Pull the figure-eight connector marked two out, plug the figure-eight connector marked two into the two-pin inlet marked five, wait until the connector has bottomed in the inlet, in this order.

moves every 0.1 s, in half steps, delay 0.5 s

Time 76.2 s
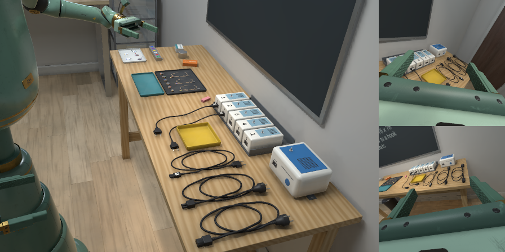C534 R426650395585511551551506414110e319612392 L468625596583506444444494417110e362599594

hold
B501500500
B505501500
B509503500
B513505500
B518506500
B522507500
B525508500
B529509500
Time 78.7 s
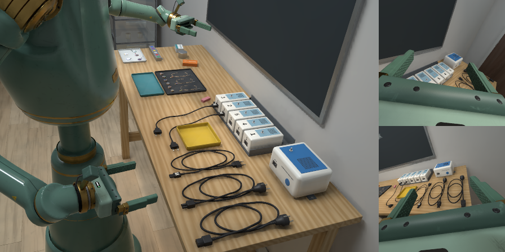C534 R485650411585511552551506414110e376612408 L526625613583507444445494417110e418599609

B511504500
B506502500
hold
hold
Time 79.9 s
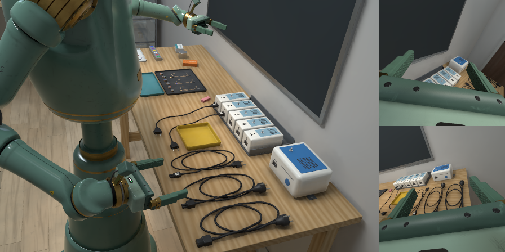C534 R500650415585511552551506414110e393612412 L541625617583506444445494417110e435599614

L498570454505472525492
L497568453505472525500
L497568453506472523492
L498566454504472522500
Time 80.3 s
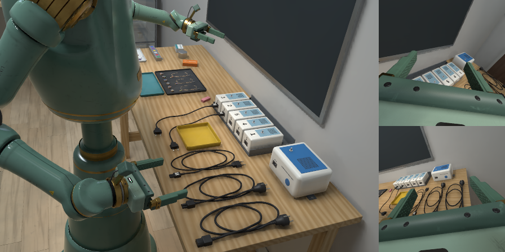C534 R500650415585511552551506414110e393612412 L541634611588516454455491411090e431602611

L499566453504472522492
L496568460506472523500e571472533
L493570465508472524494
L490572462507474526500
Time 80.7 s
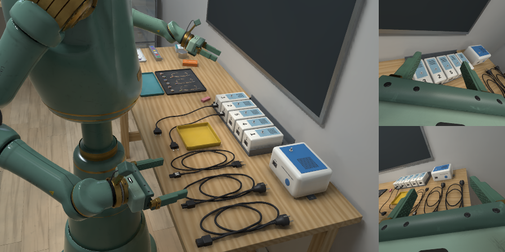C534 R500650415585511552551506414110e393612412 L541650601590534475477488403074e425603609

L490572462505474525500
L491574464505472525500
L493576465505474525500
L493574470504478520500
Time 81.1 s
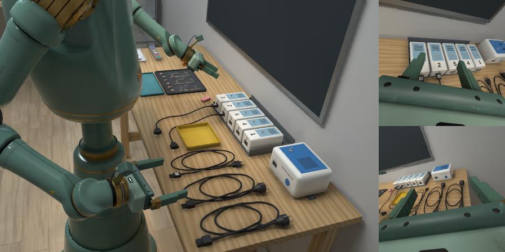C534 R500650415585511552551506414110e393612412 L541665591587550495500489401060e435597616

L495568475502484514500
L496556485503492508500
L498544495
L499524497
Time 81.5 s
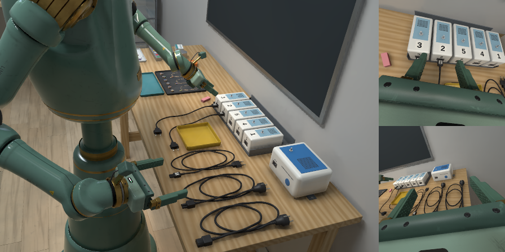C534 R500650415585511552551506414110e393612412 L539681583575565514522496403060e444606608

hold
hold
hold
hold
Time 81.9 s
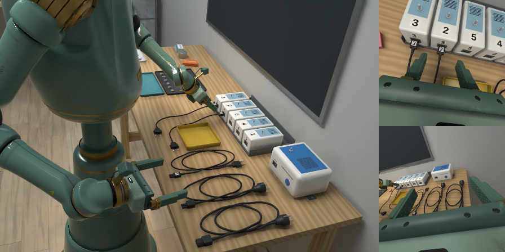C534 R500650415585511552551506414110e393612412 L538695578567571523531500405060e448616596

hold
L514508507498500499480
L529518514
L537530516497500501500
L536538513
L530534511
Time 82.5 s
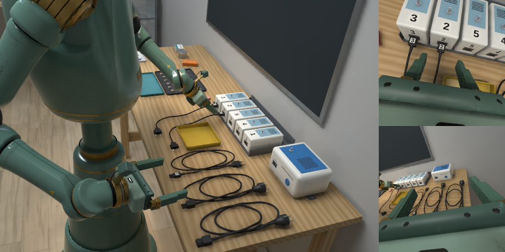C534 R500650415585511552551506414110e393612412 L538697578567571522531500405060e449617594

L522526509
L515520505
L510514503
L505506503
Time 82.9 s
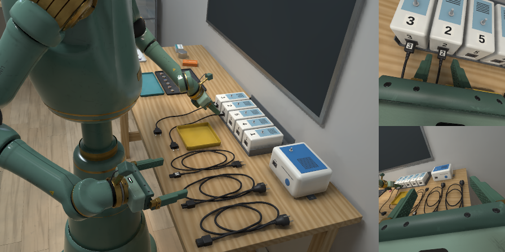C534 R500650415585511552551506414110e393612412 L545703581567571521531499405040e454618592

hold
L500500500
L500500500500500500460
hold
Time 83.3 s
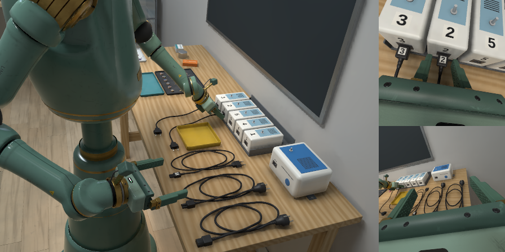C534 R500650415585511552551506414110e393612412 L550708582567571521531499405040e461620586

hold
hold
hold
hold
hold
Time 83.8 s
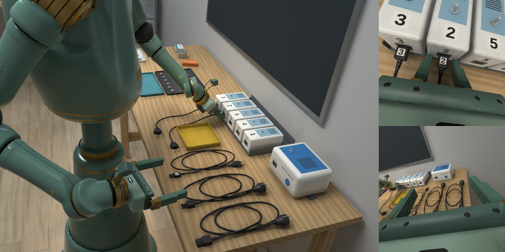C534 R500650415585511552551506414110e393612412 L550709582567571521531499405029e462620585

hold
hold
L501498503
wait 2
L494498499
L487498498
L478498495
L471498492
L463498488
L460498486
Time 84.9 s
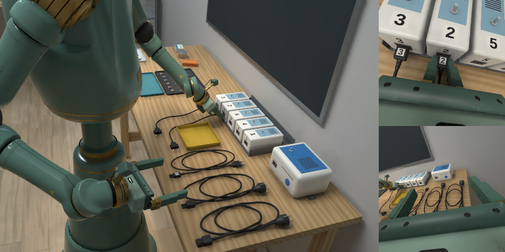C534 R500650415585511552551506414110e393612412 L550709582567571521531499405019e462620585

L477498479
L502500470
L514502454
L518500442
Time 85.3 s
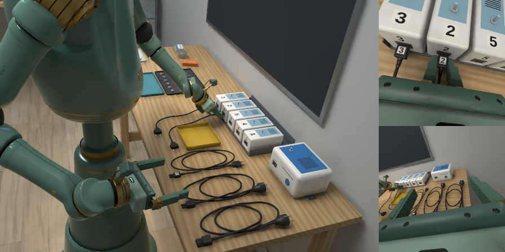C534 R501650415585512551551506414110e393612412 L549709582567571521531499405019e461620586

L516498445
L516498454
L517500466
L517500479
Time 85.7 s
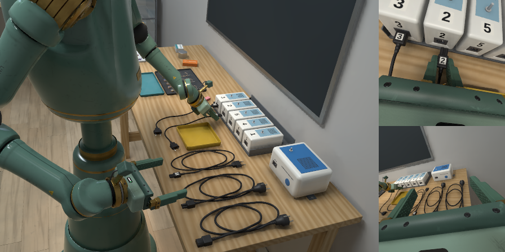C534 R500650415585511552551506414110e393612412 L545709576567571521531499405019e457621585

L509500491
hold
hold
hold
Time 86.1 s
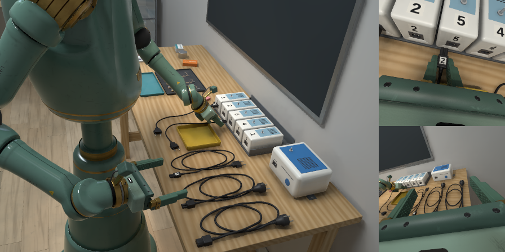C534 R500650415585511552551506414110e393612412 L549709565567571521531499405019e460623578

L500500500
hold
L502500501
L504500500
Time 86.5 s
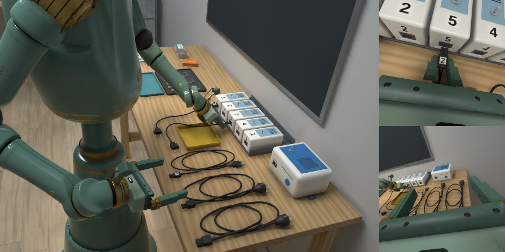C534 R500650415585511552551506414110e393612412 L550709563567571521531499405019e462624575

L508500502
L510500503500498500500
L513500505
L515498505
L513498505
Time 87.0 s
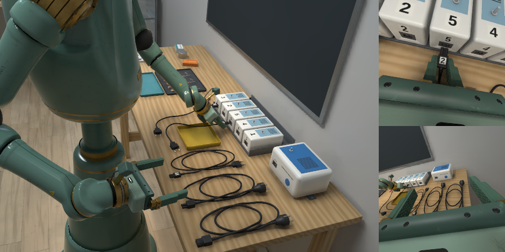C534 R500650415585511552551506414110e393612412 L551709563567571521531499405019e463624575

hold
hold
hold
L511500505
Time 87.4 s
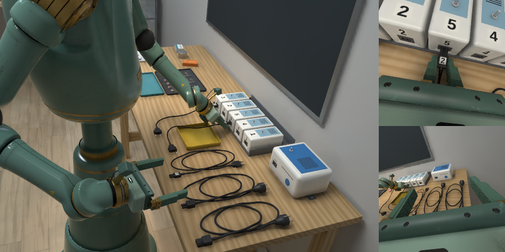C534 R500650415585511552551506414110e393612412 L553709564567571522532499405019e465624574

L517500506
L521500508
L522500509
L524500510
L524500510
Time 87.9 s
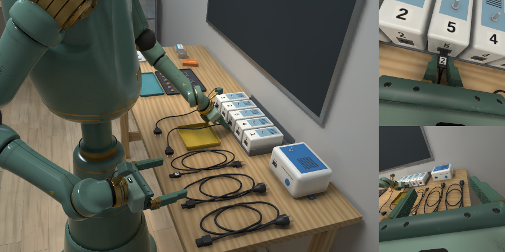C534 R500650415585511552551506414110e393612412 L554709564567571522532499405019e466623574

L522500509
L517500506
L511500505
L505500503
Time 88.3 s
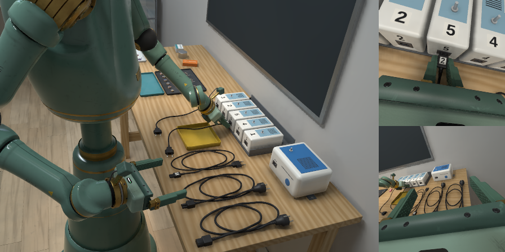C534 R499650415585511552551506414110e393612412 L555709564567571522532499405019e467623573

L500500500
L498500499
L496500500
hold
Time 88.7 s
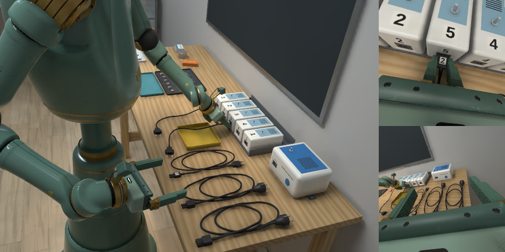C534 R499650415585511552551506414110e393612412 L556709565567571521532499405019e468623573

hold
L496498498500500500526
hold
hold
